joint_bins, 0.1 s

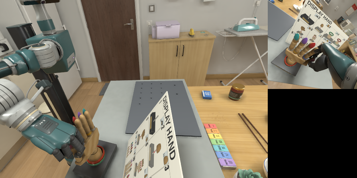R joints 85 122 -81 104 95 -55 -1, 306 -602 164, 5 0 -100, 95 -30 4, 11, tips 15 33 124, 24 58 126, 6 59 125, -10 42 58, -22 42 52. Torso joints 636. Base. Camera 498 -838 513, -1 83 -55, 100 -5 -9

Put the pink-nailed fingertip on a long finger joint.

128 128 128 128 128 128 128 42 128 126 128 128 128 128 128 128 128 128 128 128 128 128 128 128 128 128 128
